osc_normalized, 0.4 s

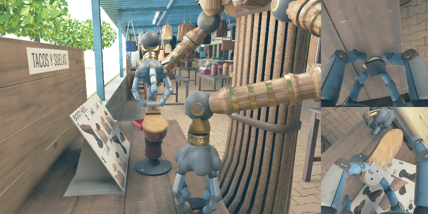R 562 61 261, 19 51 -84, 94 -35 0, 46, tips 0 -33 178, 117 0 176, 0 33 178, -124 0 174. L 557 360 22, 0 0 -100, -99 -15 0, 63, tips 0 41 178, 42 0 179, 0 -41 179, -42 0 179. Camera 909 852 433, -42 -88 -22, -90 43 0

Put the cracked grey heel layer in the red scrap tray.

[-0.036, -0.110, 0.168, -0.046, -0.008, 0.061, 0.68, 0.000, 0.000, 0.000, 0.000, 0.000, 0.000, 0.000, 0.000, 0.000, 0.000, 0.000, 0.000, 0.000, 0.000, 0.000, 0.000, 0.000, 0.000, 0.36, 0.000, 0.000, 0.000, 0.000, 0.000, 0.000, 0.000, 0.000, 0.000, 0.000, 0.000, 0.000]
